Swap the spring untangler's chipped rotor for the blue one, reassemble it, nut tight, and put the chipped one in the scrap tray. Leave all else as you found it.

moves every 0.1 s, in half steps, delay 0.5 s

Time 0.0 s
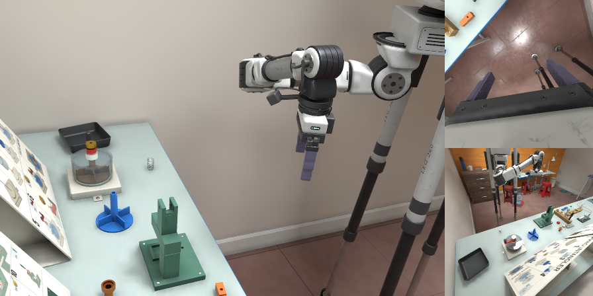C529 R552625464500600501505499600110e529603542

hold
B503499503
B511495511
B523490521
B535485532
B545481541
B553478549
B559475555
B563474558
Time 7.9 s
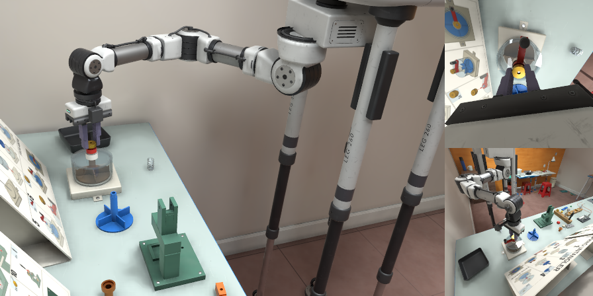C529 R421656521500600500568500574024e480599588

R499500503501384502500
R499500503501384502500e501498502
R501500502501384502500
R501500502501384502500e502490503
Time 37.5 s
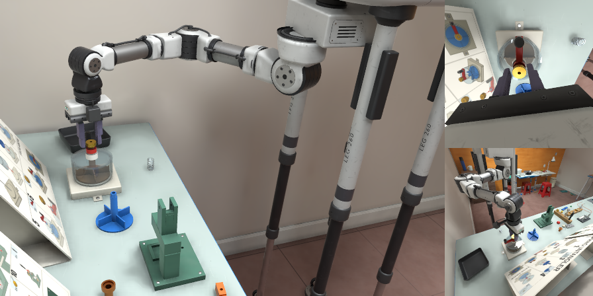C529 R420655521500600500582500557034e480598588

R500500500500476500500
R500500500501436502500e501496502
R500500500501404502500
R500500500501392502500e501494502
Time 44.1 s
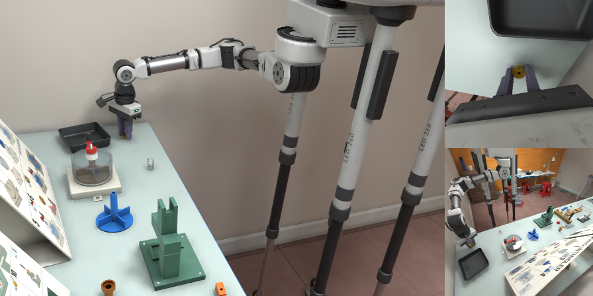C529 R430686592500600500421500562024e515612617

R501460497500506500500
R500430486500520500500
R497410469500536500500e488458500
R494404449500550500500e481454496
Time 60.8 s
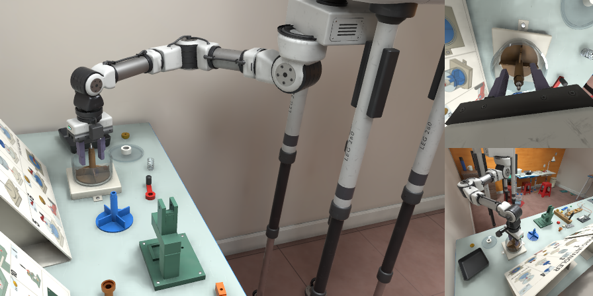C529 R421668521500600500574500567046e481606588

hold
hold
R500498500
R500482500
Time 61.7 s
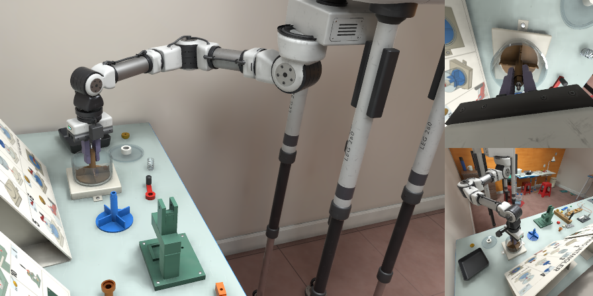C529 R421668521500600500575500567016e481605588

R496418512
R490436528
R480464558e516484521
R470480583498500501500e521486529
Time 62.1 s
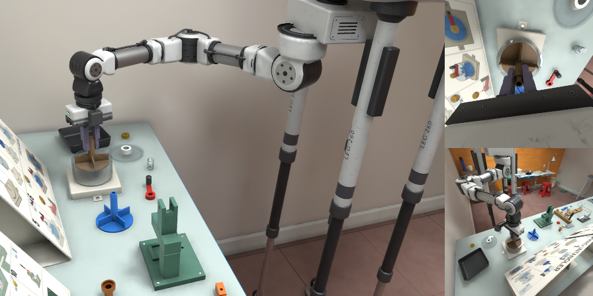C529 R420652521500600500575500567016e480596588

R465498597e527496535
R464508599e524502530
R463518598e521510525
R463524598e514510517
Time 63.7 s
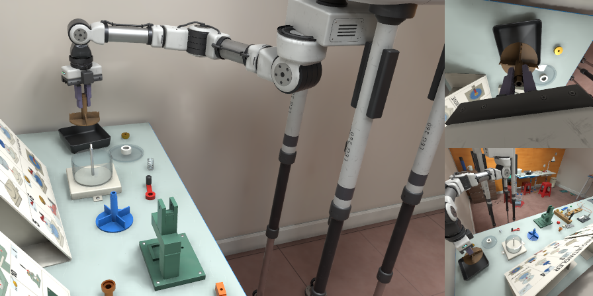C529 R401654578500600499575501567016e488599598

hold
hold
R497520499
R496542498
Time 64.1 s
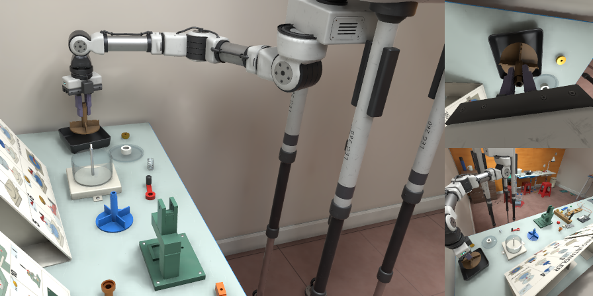C529 R400662581500600499574501567016e488602598

R496554498
R497552499
R500540500
R500528500
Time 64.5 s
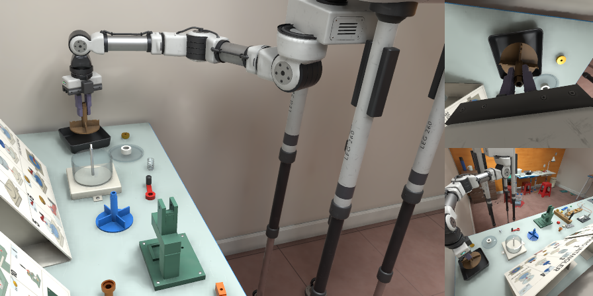C529 R399663581500600499575501566016e488602598

R500512500
R500504500
hold
R500502500500500500500
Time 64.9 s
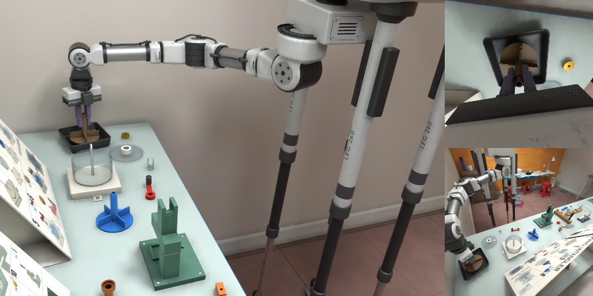C529 R399672580500600499575501566016e487607596

R500502500500500500530
hold
hold
hold
hold
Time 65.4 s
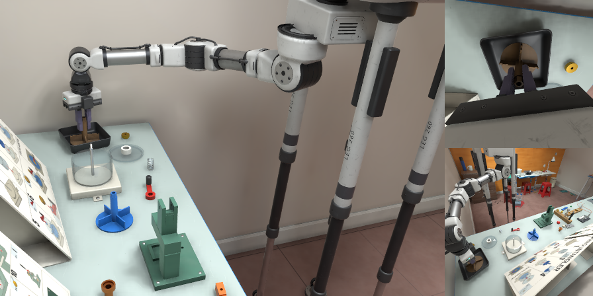C529 R399675580500600500575500566016e487609596

R500500500
R500498500
R500482500
R500462500
R500444500
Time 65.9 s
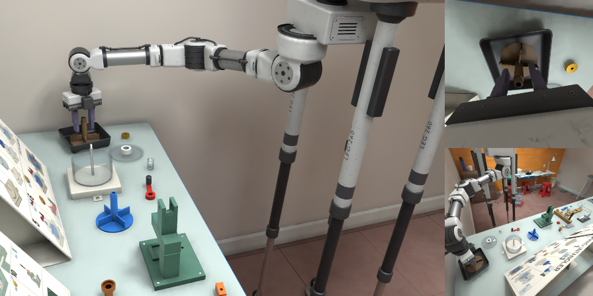C529 R399675580500600499575500566046e487609596

R502436496
R507438481500502500500
R518446462502504499500e503472508
R530454436502506499500e506474510
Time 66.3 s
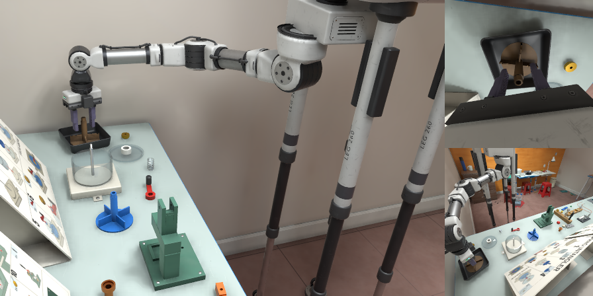C529 R399671580500600499575500566046e487607596

R540462417500508500500e506482510
R544470405500512500500e502494503
R546478401499512498500e499498498
R547484399499514498500e493498493
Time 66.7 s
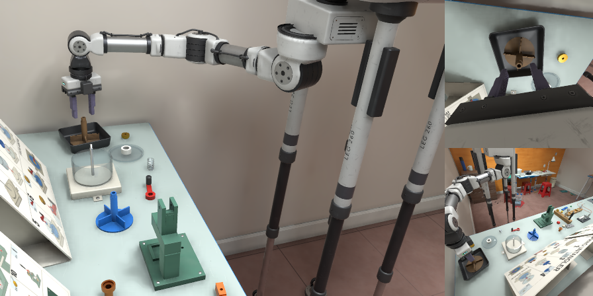C529 R400659577500600500576500565046e488602598

R547488399499514498500e492496491
R545490400500514500500
R545492400499516498500
R547494399499516498500
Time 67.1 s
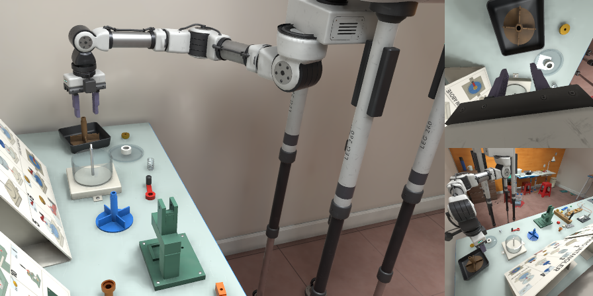C529 R409652558500600501581500559046e489599599

R547498399499516498500e475502469
R547500399500516500500e473498465
R547502399498516501500e473502462
R548506400497514499500e471510455
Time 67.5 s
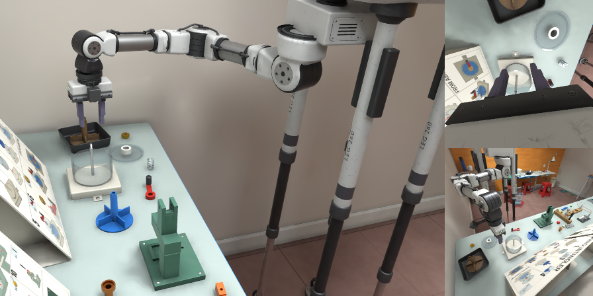C529 R418650538500600501586500550046e486599596

R545506400499514498500e469506448
R548514400500514500500e468506447
R545514400500512500500
R545522404499510498500
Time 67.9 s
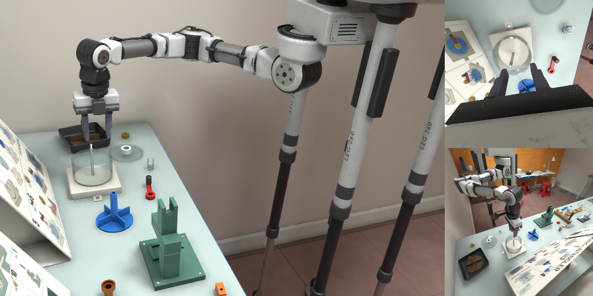C529 R427650519500600501591500541046e482599591

R540526410499510498500
R532536434500508500500e483516451
R519536459e493516474
R508524483e498510489
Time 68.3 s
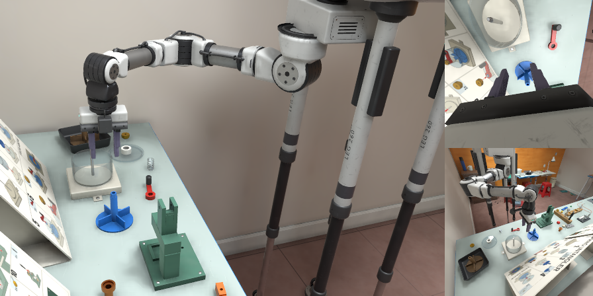C529 R437652496500600501595500531046e474601578

R503510493e500508496
Re500500500
hold
R500504500
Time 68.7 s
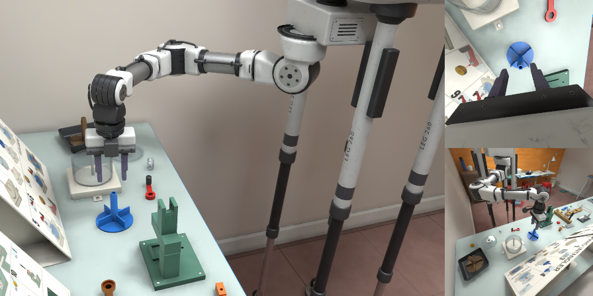C529 R444658482500600501597500526046e470605567

R500524500
R500546500497500499500
R498560501
R498560501
R500550500
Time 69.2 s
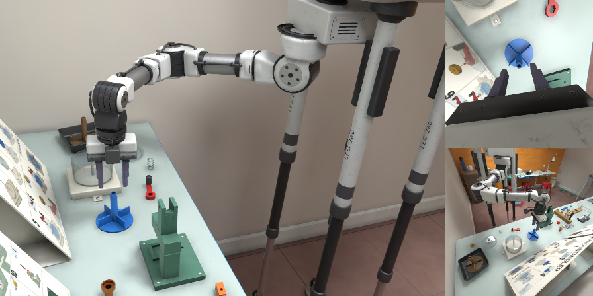C529 R444660481500600501597500526046e470605567

R500536500
R500516500
hold
hold
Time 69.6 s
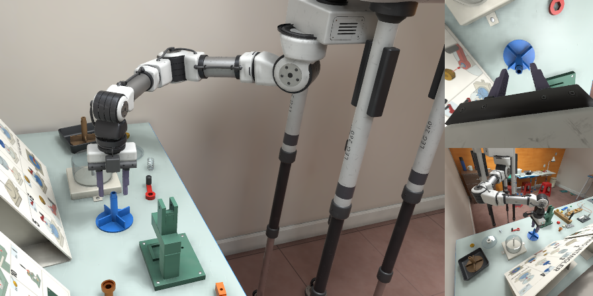C529 R444669481500600499597500526046e471612567

R500500500
R500500500500500500460
R500500500500500500460
R500500500500500500460
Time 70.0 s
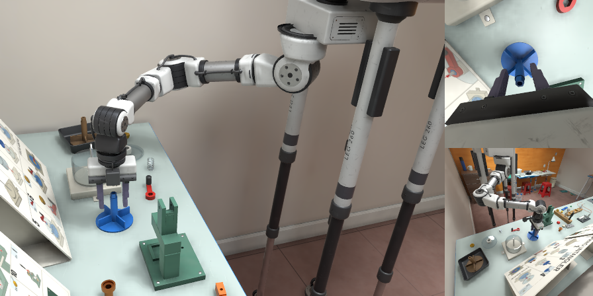C529 R444675481500600499597500526046e472615567

hold
hold
R500500500500500500466
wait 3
R500492500
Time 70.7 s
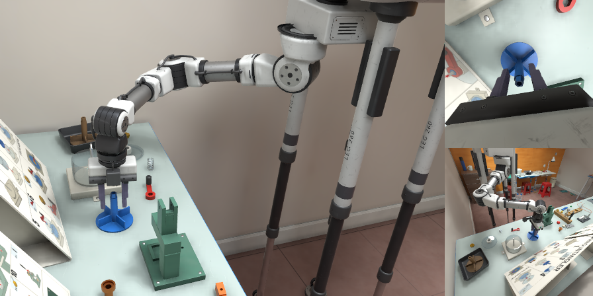C529 R444675481500600499597500526026e472615567

R500482500
R498460504501496502500
R493438512503492501500
R484420527503486501500e499454520
R477414541500482500500e503448531
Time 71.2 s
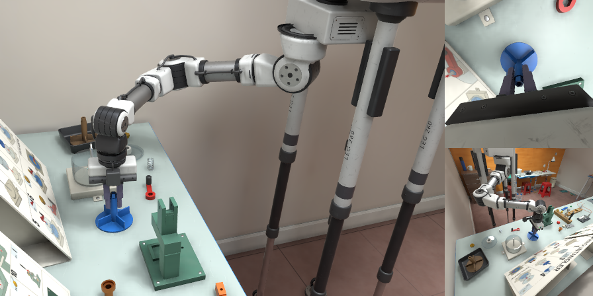C529 R444675481500600499597500526017e472614567

R468416554500478500500
R465422560500476500500
R461428568500474500500
R458434572500474500500
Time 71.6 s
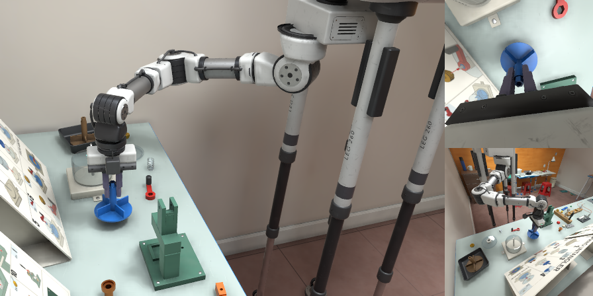C529 R442663484500600500595500531017e471609569

R456442576502474499500
R455450579503476501500e518466536
R452460581501478502500e517470534
R454472577500482500500
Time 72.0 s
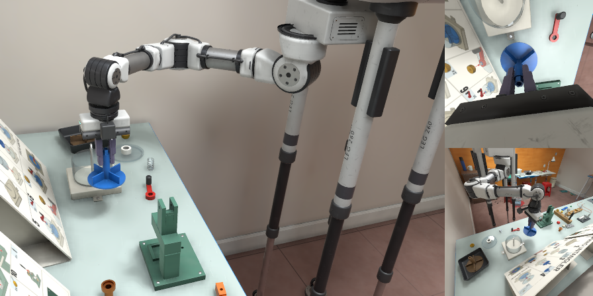C529 R435647496500600500588500547017e473600577

R464496559500488500500
R477518538500492500500
R489526519
R495524508
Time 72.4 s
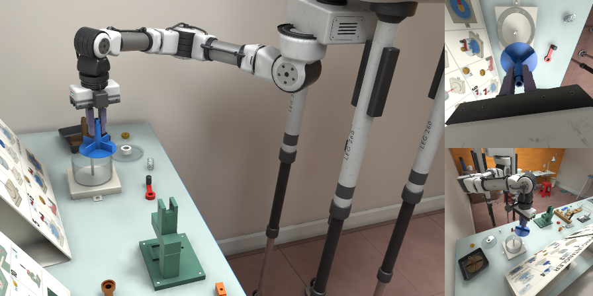C529 R426636512499600501579500561017e477594584

R500514500501500502500
hold
hold
R500500500
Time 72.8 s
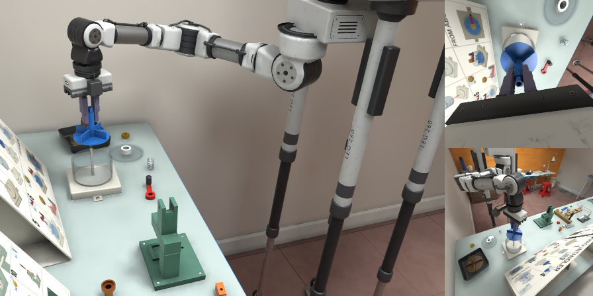C529 R421638521500600500575500567017e479595587

hold
R500506500
R500510500e501500502
R500512500e502498503
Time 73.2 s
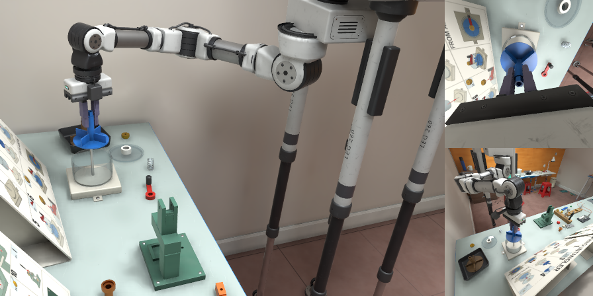C529 R421640521499600501575500567017e479596588

R497510499
R499510498
R500512500
R500512500
R500512500
R500512500
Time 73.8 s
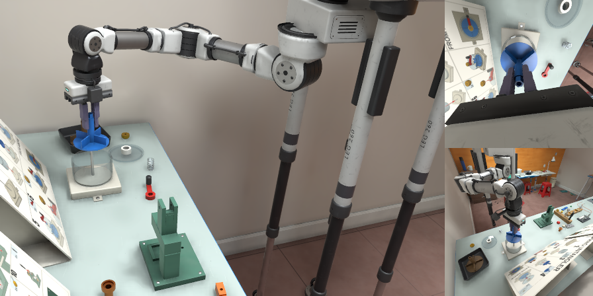C529 R421642521499600501575500567017e480597588

R500512500
R500508500
hold
hold
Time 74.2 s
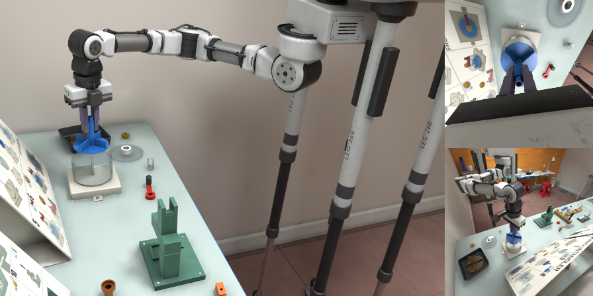C529 R421644521499600500575500567017e480598588

R500504500
R500522500
R500544500
R500560500
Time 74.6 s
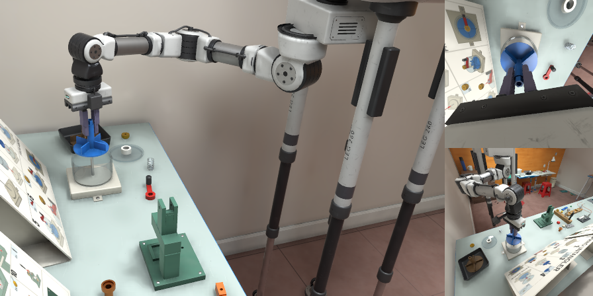C529 R421646521499600501575500567017e480599588

R500566500
R500566500
R502564499
R502550499
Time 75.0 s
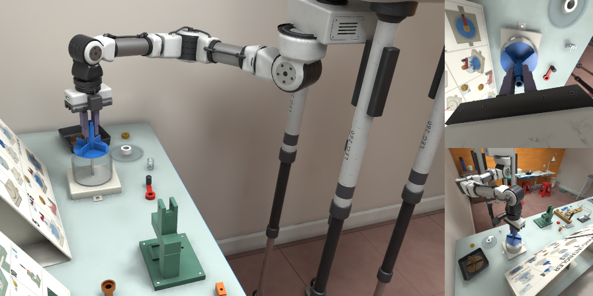C529 R421648521499600501575500567017e480600588

R502534499
hold
R502504499
hold
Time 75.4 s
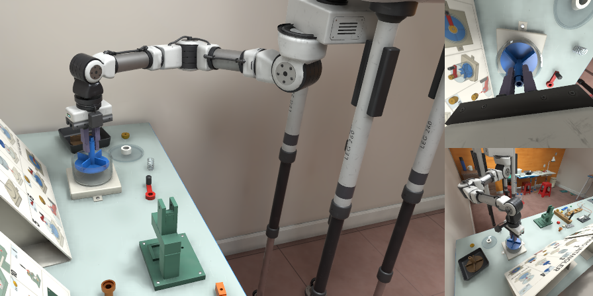C529 R420662521499600501574500567017e481609588

hold
R500500500500500500500
hold
hold
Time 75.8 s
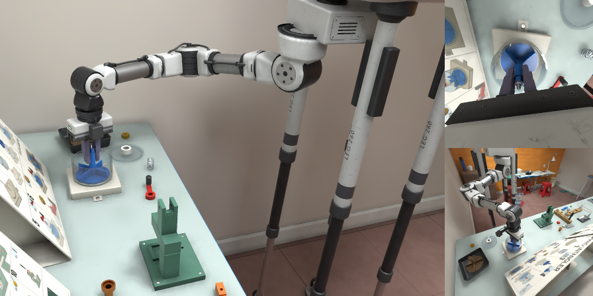C529 R421668521500600501574500567017e481611587

hold
R500500500500500500529
hold
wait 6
R500494500
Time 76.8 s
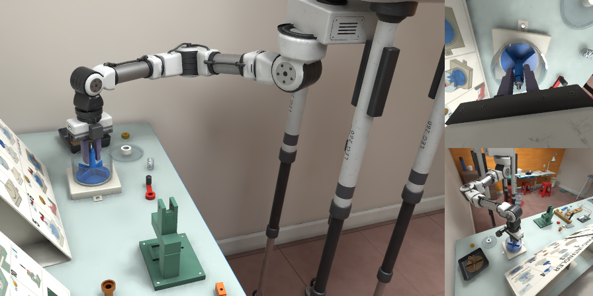C529 R421668521500600501574500567036e481611587

R502480499
R502462499
R502446499
R503436505
R507432519e506464517
R514442541499500498500e518468531
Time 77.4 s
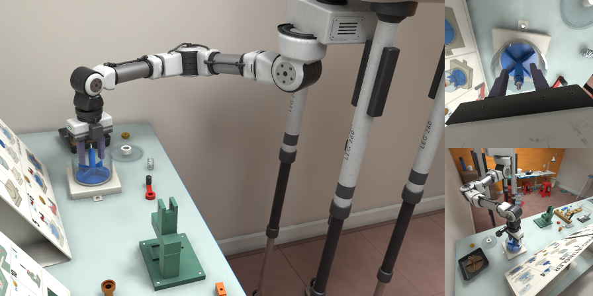C529 R421667521500600501574500567046e481611587

R523466573e539486553
R530496595e559506569
R534520604e567512571
R534536604
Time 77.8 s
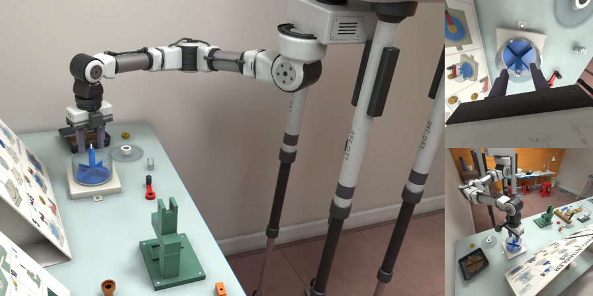C529 R421656522500600500574500567046e481605589

R532550601
R530562595
R528572584e565536539
R523576569e554530529
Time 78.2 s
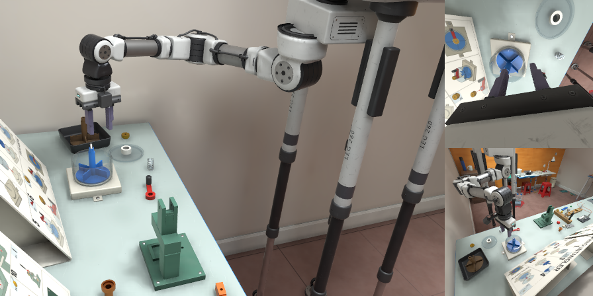C529 R426650537500600500574500567046e492604601

R514570543
R507552522
R502526506
hold
